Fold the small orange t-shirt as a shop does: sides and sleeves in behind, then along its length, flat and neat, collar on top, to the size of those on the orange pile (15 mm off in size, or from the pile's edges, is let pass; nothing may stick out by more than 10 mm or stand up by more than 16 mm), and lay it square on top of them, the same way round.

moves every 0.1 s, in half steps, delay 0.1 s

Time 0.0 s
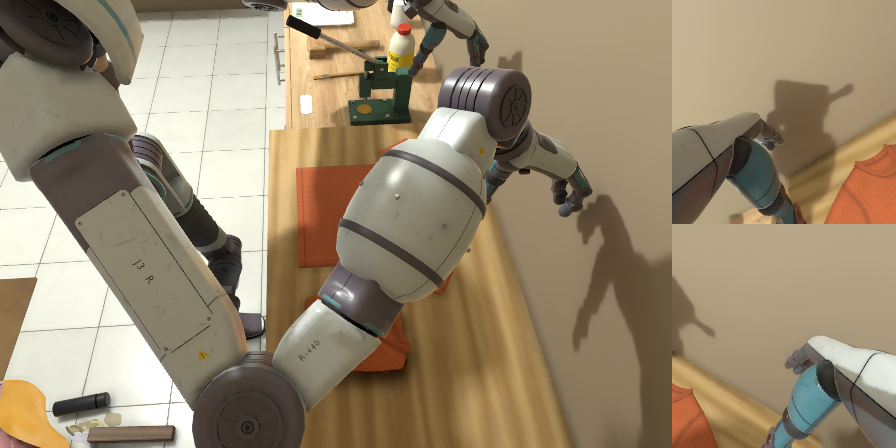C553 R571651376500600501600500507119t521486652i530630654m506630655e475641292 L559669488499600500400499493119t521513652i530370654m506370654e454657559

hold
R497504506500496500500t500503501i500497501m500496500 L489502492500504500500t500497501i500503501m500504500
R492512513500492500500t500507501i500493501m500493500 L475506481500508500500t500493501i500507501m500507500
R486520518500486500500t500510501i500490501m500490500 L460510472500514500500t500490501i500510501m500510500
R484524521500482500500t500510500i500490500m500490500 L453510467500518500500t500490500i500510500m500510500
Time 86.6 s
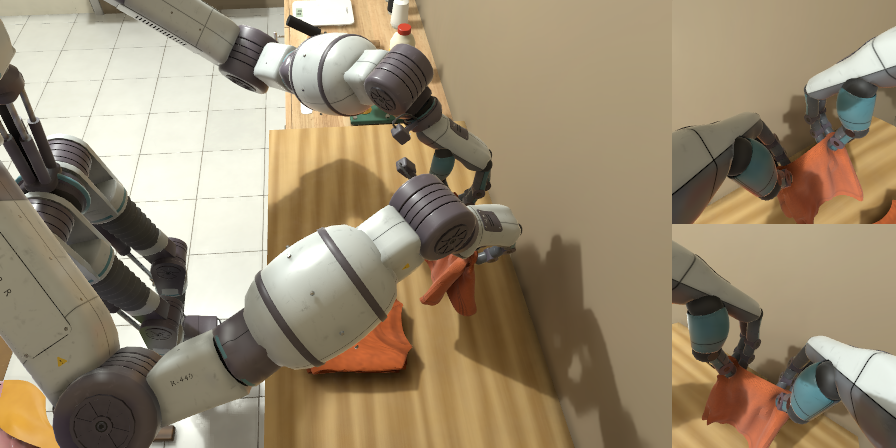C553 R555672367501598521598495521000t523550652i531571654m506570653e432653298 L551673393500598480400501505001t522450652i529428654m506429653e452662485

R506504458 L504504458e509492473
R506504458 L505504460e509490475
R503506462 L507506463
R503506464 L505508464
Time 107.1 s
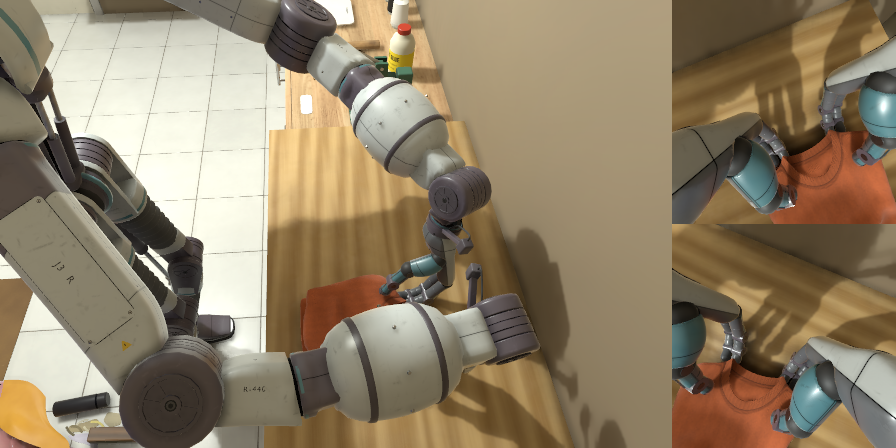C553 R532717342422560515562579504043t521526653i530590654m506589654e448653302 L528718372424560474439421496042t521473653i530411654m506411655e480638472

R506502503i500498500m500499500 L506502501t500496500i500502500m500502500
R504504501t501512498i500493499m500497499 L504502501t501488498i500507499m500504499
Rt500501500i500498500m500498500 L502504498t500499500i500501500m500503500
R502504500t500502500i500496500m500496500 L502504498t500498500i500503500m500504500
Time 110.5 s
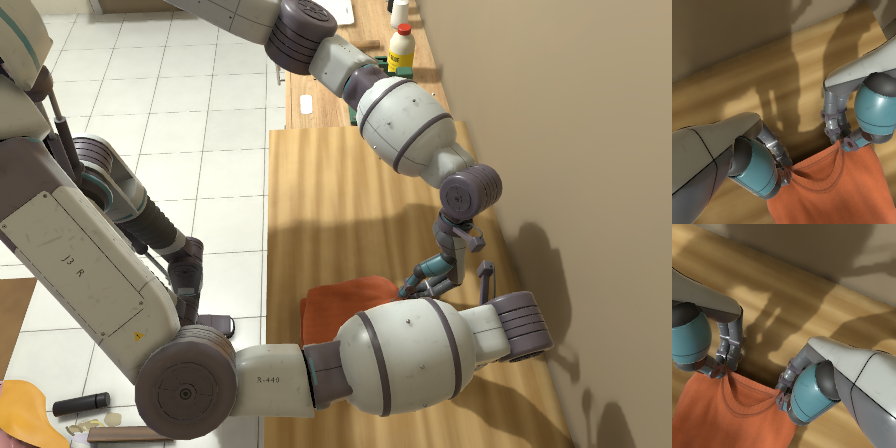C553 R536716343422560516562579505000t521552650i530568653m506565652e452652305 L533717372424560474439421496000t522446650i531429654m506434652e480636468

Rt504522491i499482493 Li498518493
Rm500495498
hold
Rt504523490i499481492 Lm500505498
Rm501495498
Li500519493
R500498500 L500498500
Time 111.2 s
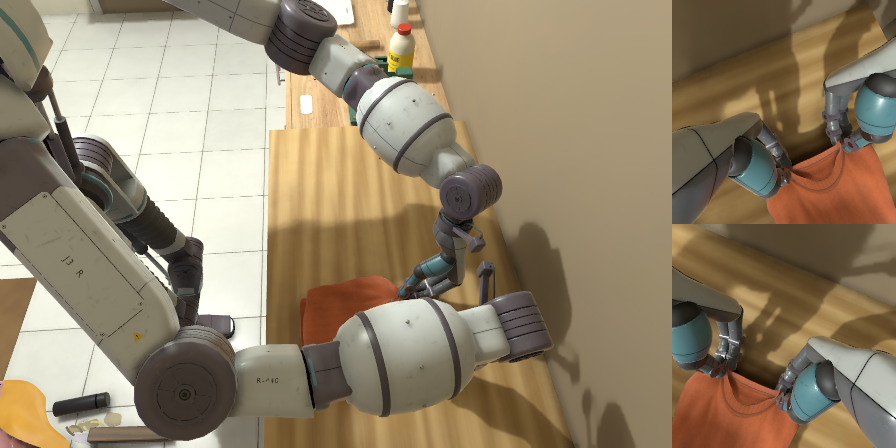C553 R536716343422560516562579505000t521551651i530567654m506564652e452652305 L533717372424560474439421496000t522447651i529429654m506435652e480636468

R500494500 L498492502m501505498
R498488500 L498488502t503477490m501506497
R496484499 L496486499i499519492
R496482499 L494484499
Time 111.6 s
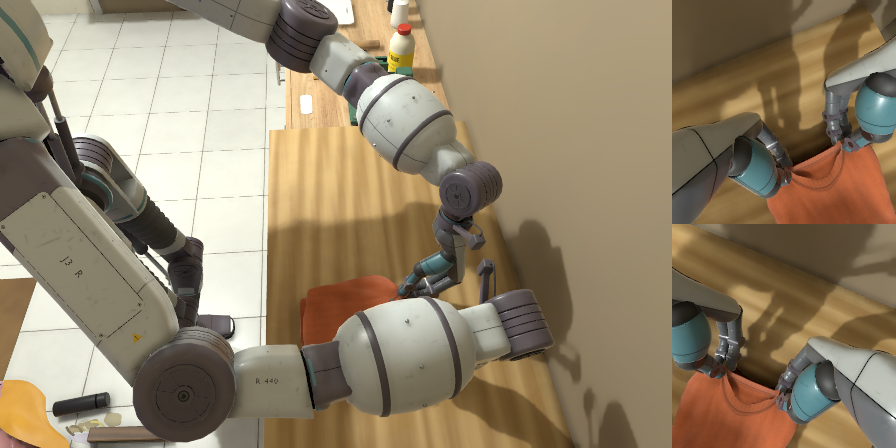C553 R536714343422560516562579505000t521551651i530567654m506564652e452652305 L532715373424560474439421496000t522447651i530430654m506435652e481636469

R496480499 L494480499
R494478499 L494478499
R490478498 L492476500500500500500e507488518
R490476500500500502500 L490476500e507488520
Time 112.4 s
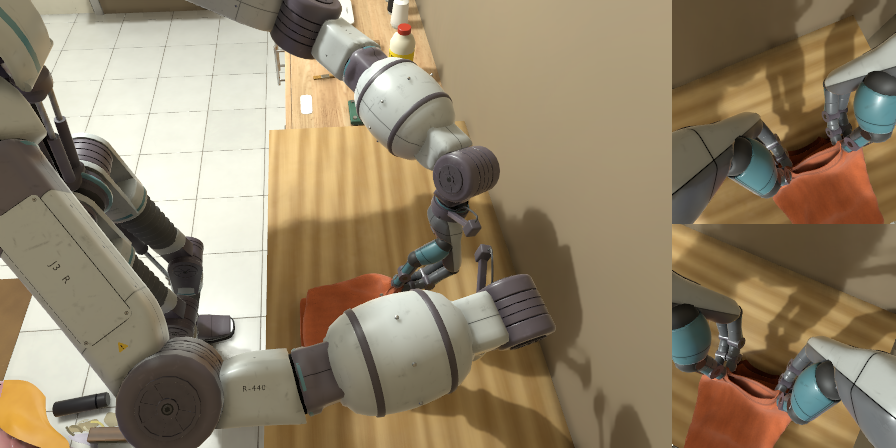C553 R532704342422560515561579504000t521551651i530567654m506564652e449650300 L529705372425561474438422496000t522447651i530430654m507435652e483633476

R486476499e493476474 L484474499
R486474499e495472473 L484476499
R484478499e492482478 L484480499
R484482499e491490482 L486480499
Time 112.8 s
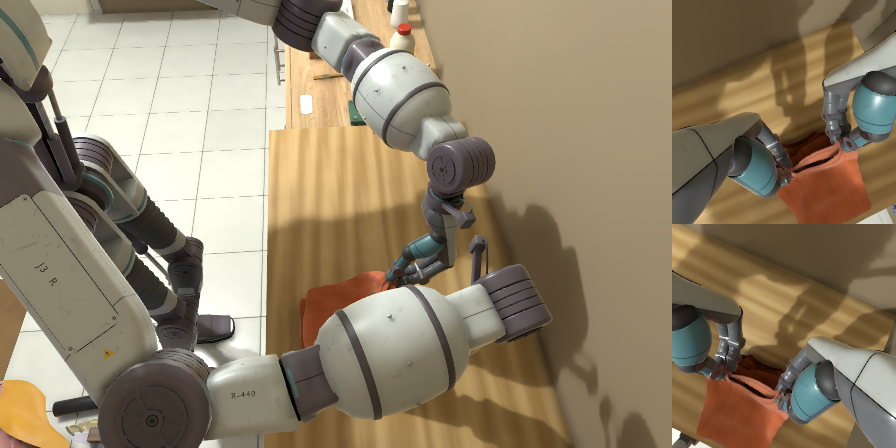C553 R529699342422560515561579504000t521551651i530567654m506564652e448646295 L525700372425561474438422495000t522447651i530430654m507435652e483631479

R486480499e493486482 L488480498
R488482500e495482483 L486482497
R490484498e495482483 L488486498
R492492499e496486487 L492490499
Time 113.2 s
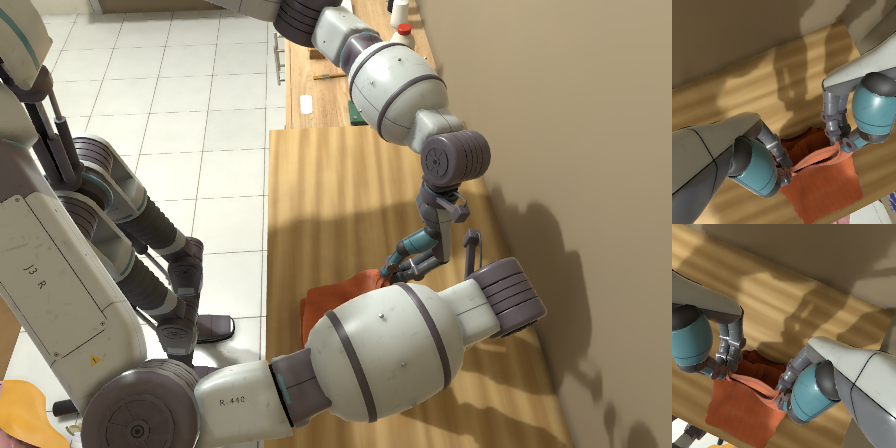C553 R526695342422560515561579504000t521551651i530567654m506564652e446642291 L522696371425561474438422496000t522447651i530430654m507435652e484630482

R496496499
hold
hold
hold
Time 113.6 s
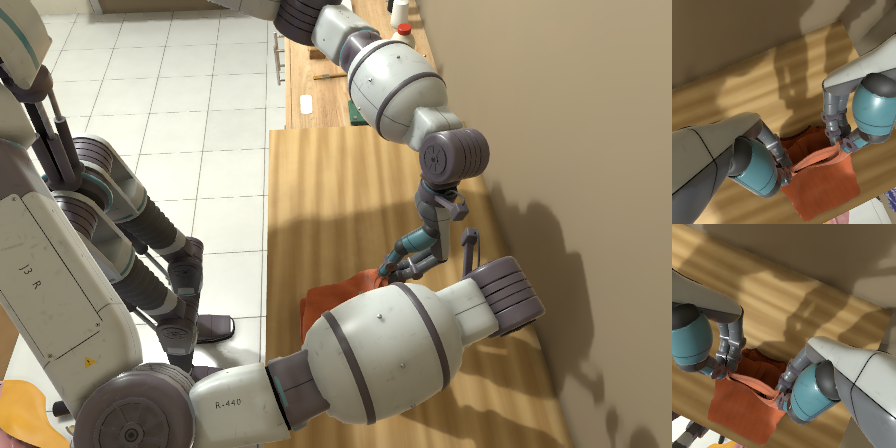C553 R525694342422560515561579504000t521551651i530567654m506564652e445641289 L522695371425561474438421496000t522447651i530430654m507435652e484630482

hold
R494492501 L494494501
R488488500 L488488500
R486484499 L486484499
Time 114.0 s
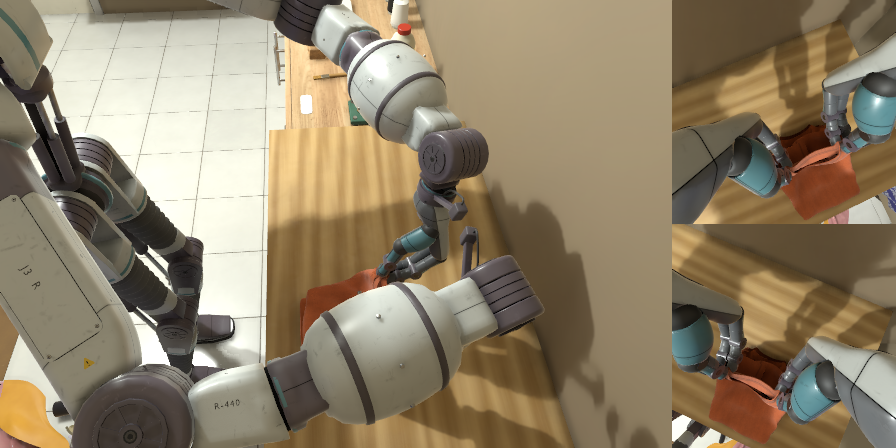C553 R525694342421560515561579504000t521551651i530567654m506564652e445640289 L521695371425560474438421496000t522447651i530430654m507435652e484630482

R484482499 L484482499
R482482499 L482482499
R480482498 L480482498
R480482498 L478482498
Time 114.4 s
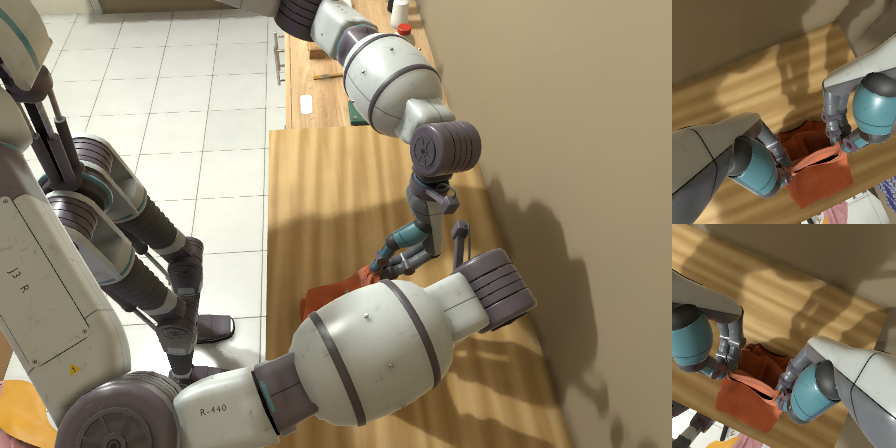C553 R521690342422560515561579504000t521551651i530567654m506564652e442639286 L518691371425561474438422496000t522447651i530430654m507435652e484629485

R478480498e488476477 L478480498
R478480498e489464472 L478480498
R478480498e486470475 L478480498
R476484498 L476484500
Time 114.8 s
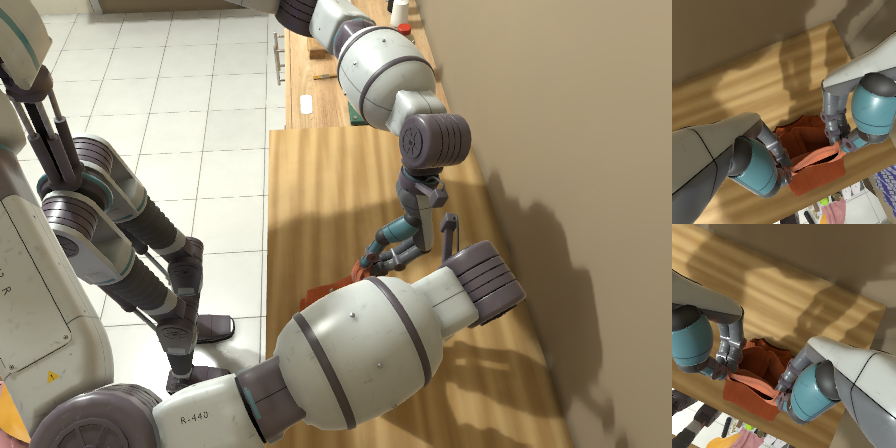C553 R516685341422560515561579504000t521551651i530567654m506564652e439634282 L512686371425561474438422496000t522447651i530430654m507435652e484628487

R476482498 L476484500
R476484498 L476484498
R478486500 L476486498
R478486498 L478486498
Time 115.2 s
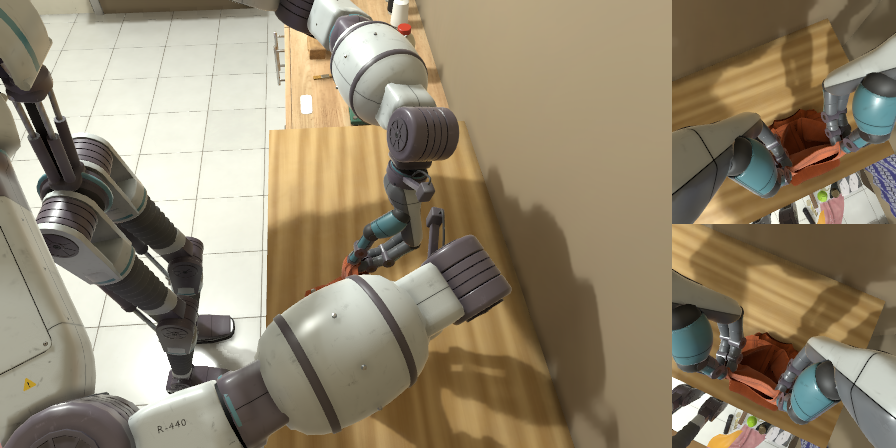C553 R510682341422560515561579504000t521551651i530567654m506564652e436631278 L507683370425561474438422496000t522447651i530430654m507435652e484628490

R480486498 L480488498e502494509
R482488499 L482490499e503494507
R484492499 L486492499e501498506
L492494500e499498504
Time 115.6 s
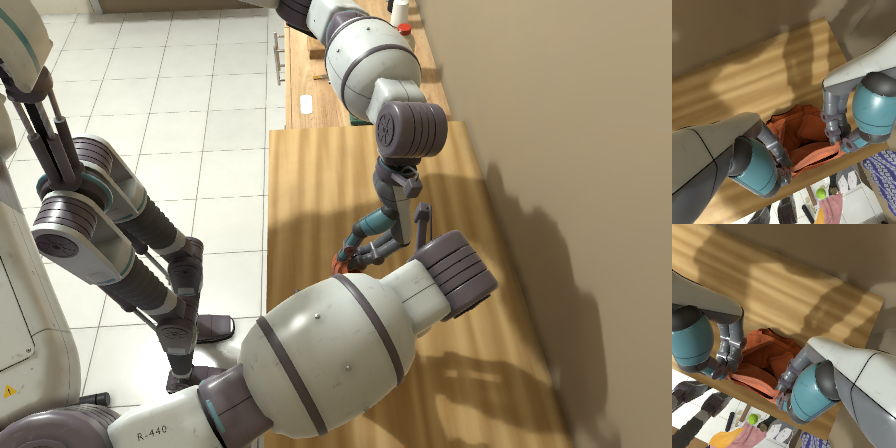C553 R506679341422560515561579504000t521551651i530567654m506564652e433629275 L502680370425561474438421495000t522447651i530430654m507435652e484627491

hold
R500500500 L500500500
hold
hold
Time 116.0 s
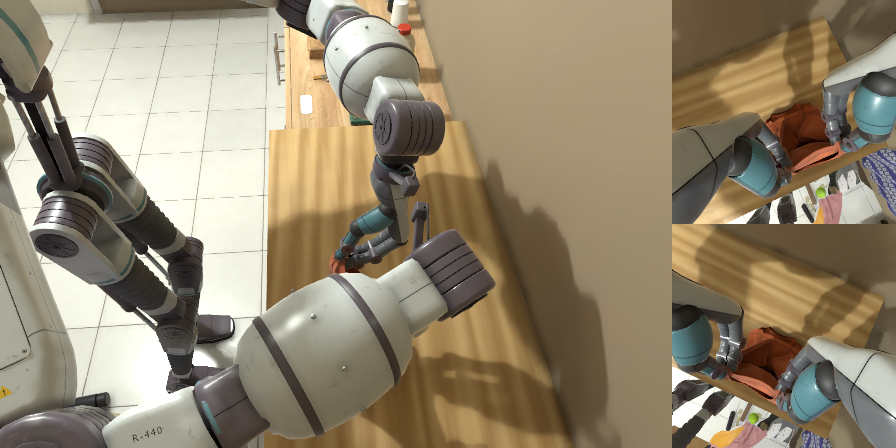C553 R505679341422560516561579504000t521551651i530567654m506564652e432629274 L502680370425560474438421496000t522447651i530430654m507435652e484627492

hold
R492496499 L492496499
R482492499 L484490497
R478486498498500498500 L480486498
R478482498 L478482498
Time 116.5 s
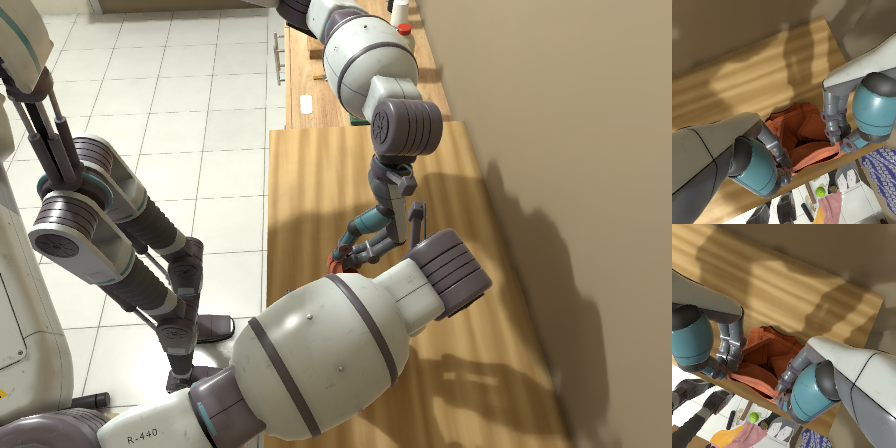C553 R504678341422560515561579504000t521551651i530567654m506564652e430628273 L500679370425560474438421496000t522447651i530430654m507435652e484627492

R482480497500500498500 L480480498500500498500
R484478499 L484478499
R488476498 L490478500
R492476499500500498500 L492476499500500498500
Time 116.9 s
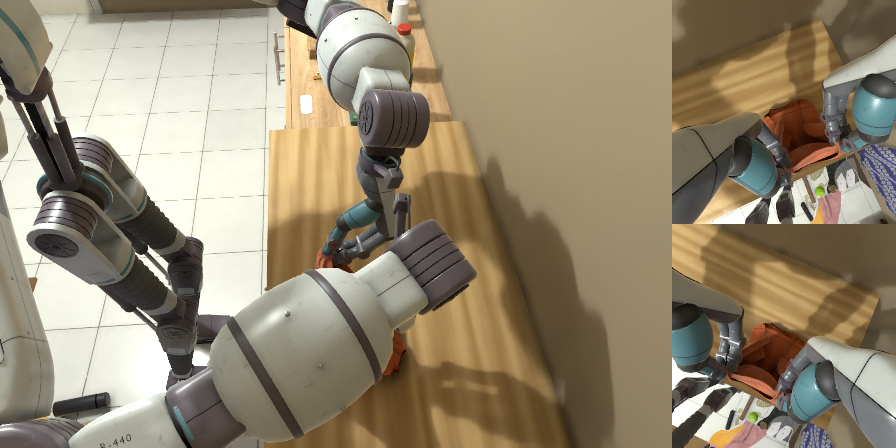C553 R499674340423562515563578504000t521551651i530567654m506564652e427625270 L496675370426561474437422495000t522447651i530430654m507435652e484626493

R496476499 L494474499
R496474499 L494474499
R496476499 L498478500500502500500
R498480500500500498500 L500480500
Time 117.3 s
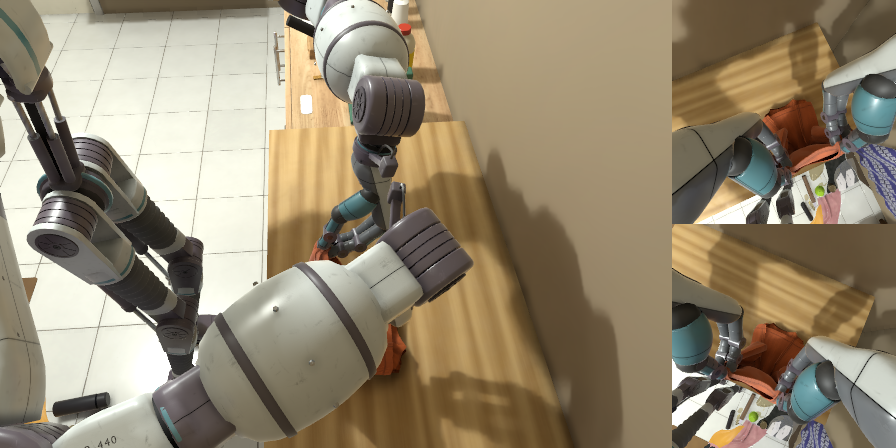C553 R498668340423562515564577504000t521551651i530567654m506564652e426622269 L495669369426562474436423495000t522447651i530430654m507435652e485624494

R500488500 L500486500
hold
hold
hold
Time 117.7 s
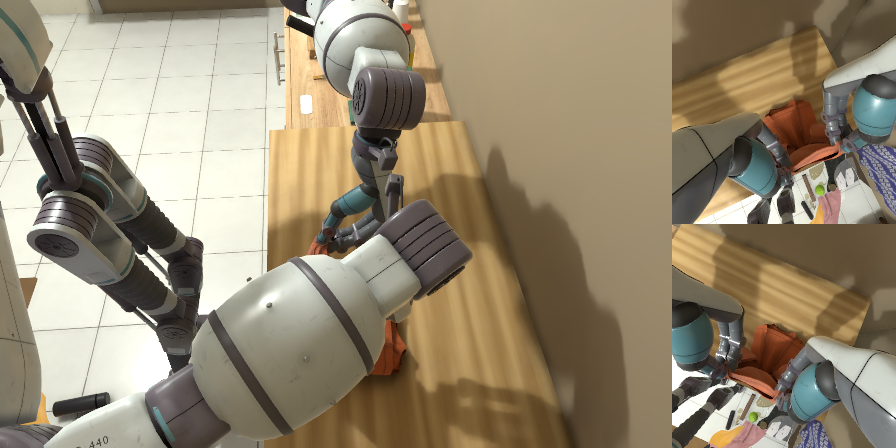C553 R498665340424563515564576504000t521551651i530567654m506564652e426621268 L494666369426562474436423496000t522447651i530430654m507435652e486622493

hold
hold
hold
hold
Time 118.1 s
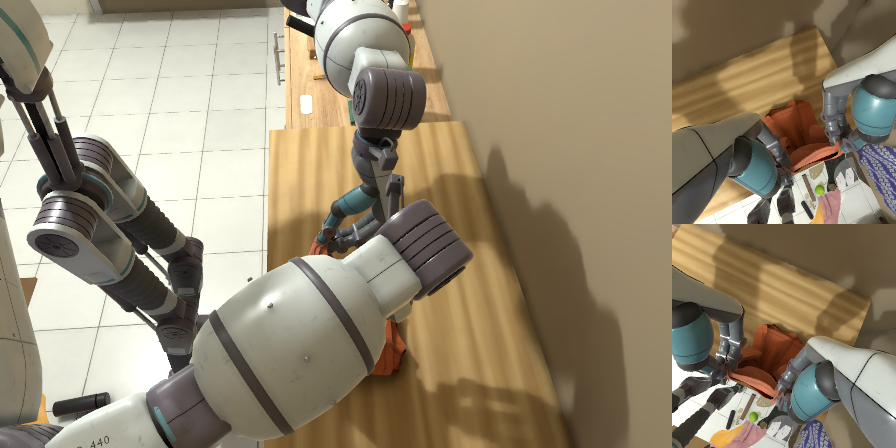C553 R498666340424563515564577504000t521551651i530567654m506564652e426621268 L494666369426562474436423496000t522447651i530430654m507435652e486622493

R508490501500500498500 L506490501499498496500
R514480501501500496500 L512480502499498494500
R516474501501500494500 L516474503501500492500
R516474503501500494500 L516476501501500494500
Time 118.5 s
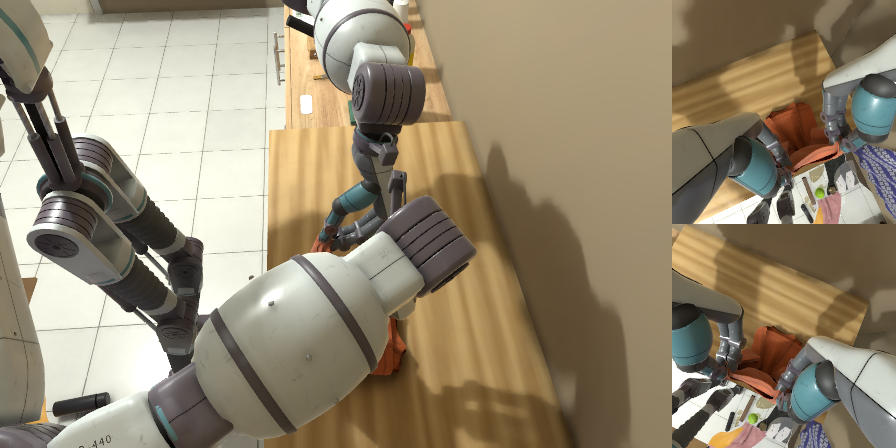C553 R499663340425564515565576505000t521551651i530567654m506564652e427621269 L496664369428564473435425496000t522447651i530430654m507435652e486621494

R518472501501500494500 L516474501501500494500e508474501
R520470500501500494500 L518472501501500492500
R520468502499500494500 L520468502500500492500
R520468502500500492500 L520468502500500492500
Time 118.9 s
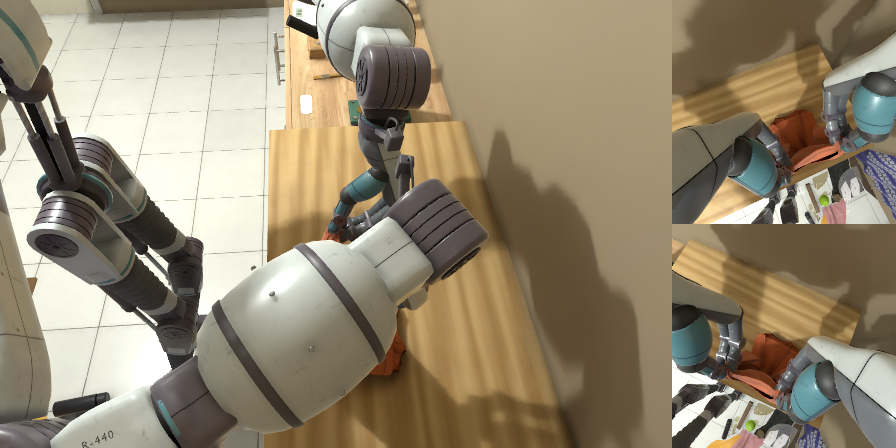C553 R503657340428567516569572505000t521551651i530567654m506564652e429620269 L500658370432568474431428495000t522447651i530430654m507435652e488615494

R522466502501500492500 L522466502501500492500
R524466502501500492500 L522464502501500492500
R524466502500500490500 L524464502500500492500
R526462503500500490500 L526462503500500490500
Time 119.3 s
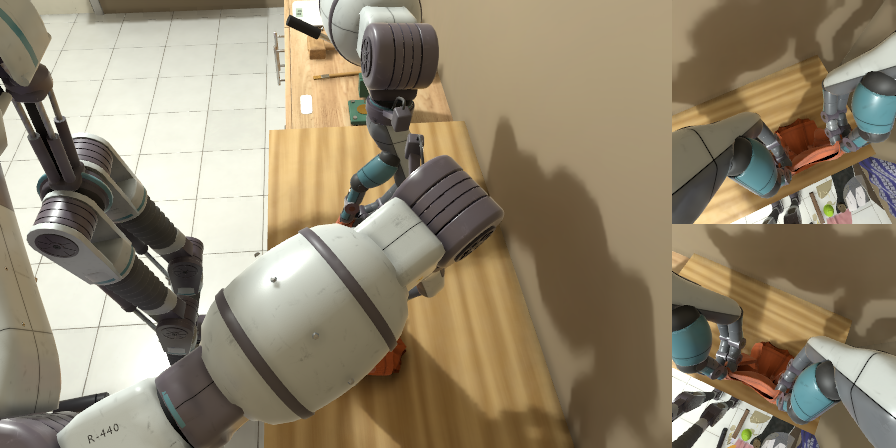C553 R508650341432571516573568505000t521551651i530567654m506564652e431619270 L505651370436572474426432495000t522447651i530430654m507435652e489610493

R526460503502500490500 L526462503502500490500
R528460503502500490500e514476501 L528460501502500490500
R528462501500500490500e513466496 L528460501500500488500
R531460500500500488500e514474499 L528458501500500488500
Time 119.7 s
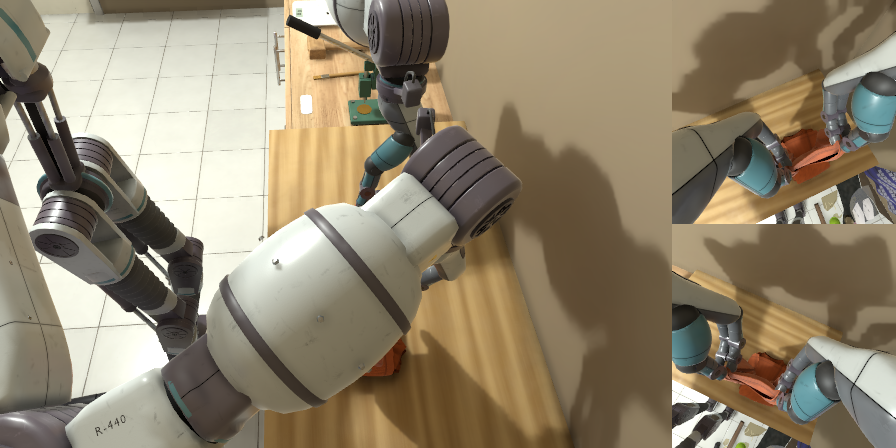C553 R514642342437576517578563506000t521551651i530567654m506563652e435616271 L511643371441577475422438494000t522447651i530430654m507435652e490604493

R530460502500502488500e516486503 L528458503500500488500e506464499
R530456504502502488500 L530456502500500488500e506460499
R530448502503500486500 L530448502501500486500
R530450502501500486500t504524490 L528450503503500486500
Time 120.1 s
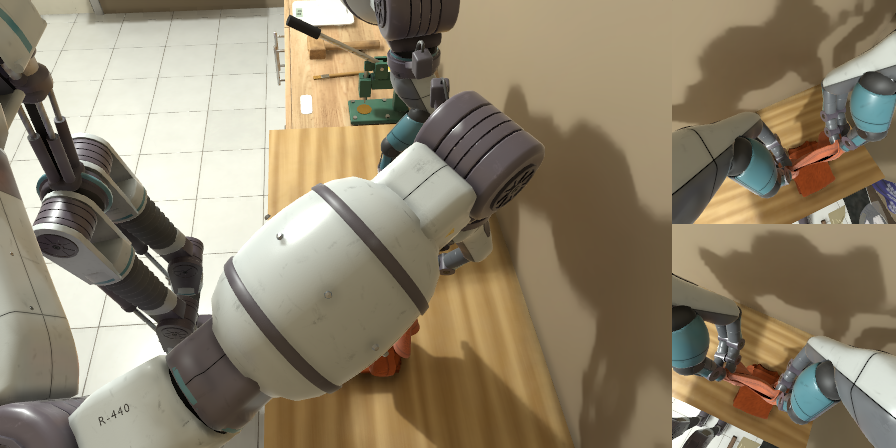C553 R521633342445581517583555506000t521551651i530567654m506563652e438612272 L518634371448582475416446494000t522447651i530430654m507435652e492596493

R530448504501500484500 L528446503501500484500
R530448504501500484500m500495498 L530446502501500484500
R530460504501500486500 L530460504501500486500
R531470506501500486500 L529470506501500486500
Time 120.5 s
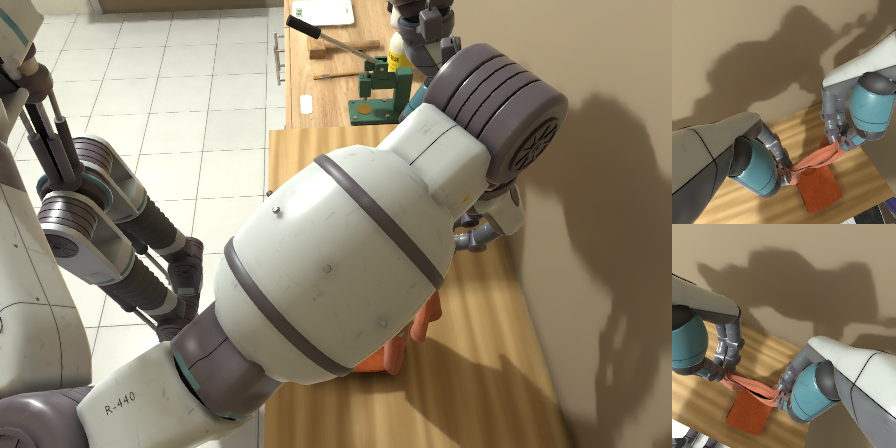C553 R528622342454587518589546506000t521551651i530567654m506564652e442610273 L524623372458587476411455494000t522447651i530430654m507435652e492588492

R532480516501500486500i499481492 L531480518500498488500
R531484530500500488500 L531484530500498488500
R530488546500500488500 L530488546500500488500
R530490558500500488500t503524490m500494497 L530490558502500490500e491488549
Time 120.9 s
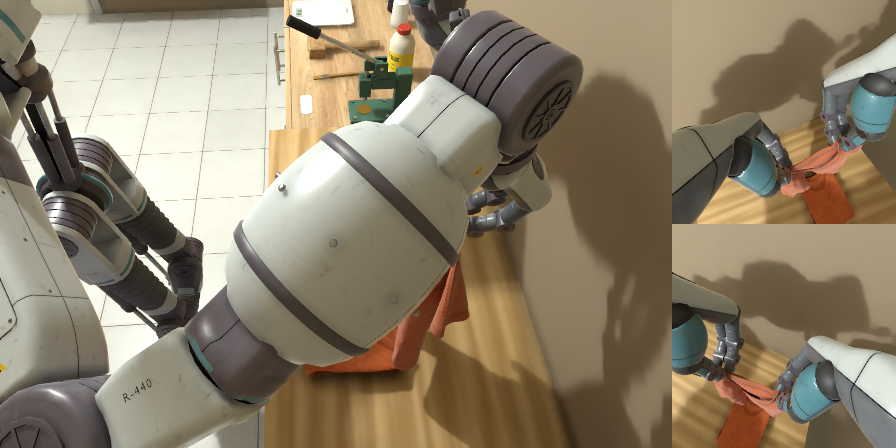C553 R535617346463591518593537506000t521551651i532566654m506563652e447610276 L531618375467591476407464493000t522447651i530430654m507435652e492584495

R529494564502500490500 L529492564502500490500e488490555
R527494564501500492500 L527494564500500490500e487496557
R525498560500500492500t504524489 L527498560500500492500e488502553
R526500556500500492500 L526500556501500494500e487502546
